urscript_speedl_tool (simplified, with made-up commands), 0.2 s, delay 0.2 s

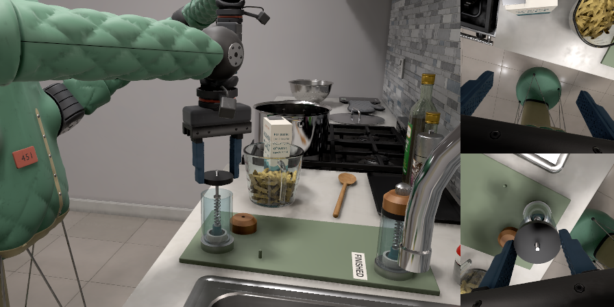R -22 248 739, 0 100 0, -90 0 -44, 56. L -1 106 1139, 0 100 0, -16 0 -99, 110. Camera 1311, 0 28 96, 100 -1 0

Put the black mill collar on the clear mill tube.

right: speedl(in_tool([-0.001, 0.004, 0.031, 0.00, 0.00, 0.00]), a=5)
right: rq_move(143)
left: speedl(in_tool([0.000, 0.000, 0.000, 0.00, 0.00, 0.00]), a=5)
left: rq_move(0)
